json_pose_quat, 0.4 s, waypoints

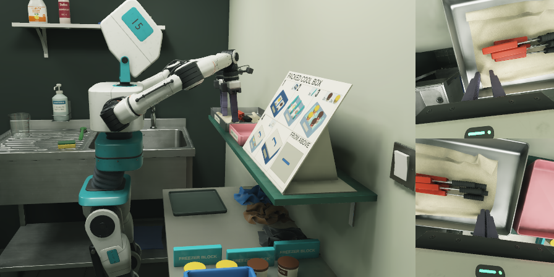R 530 -80 359, 13 0 -99, 0 -100 0, 2. L 527 163 343, 5 0 -100, 0 -100 0, 28. Base. Camera 178 -1683 673, 14 96 -24, 99 -14 1
{"right": {"position": [0.530, -0.080, 0.359], "rotation": [0.000, -0.998, -0.002, -0.063], "gripper": 0.002}, "left": {"position": [0.527, 0.163, 0.343], "rotation": [0.001, 1.000, -0.001, 0.025], "gripper": 0.028}, "base": [0.000, 0.000, 0.000]}

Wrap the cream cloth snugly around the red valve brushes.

{"right": {"gripper": 0.000}, "left": {"position": [0.527, 0.162, 0.343], "rotation": [0.002, 1.000, -0.001, 0.025], "gripper": 0.023}}
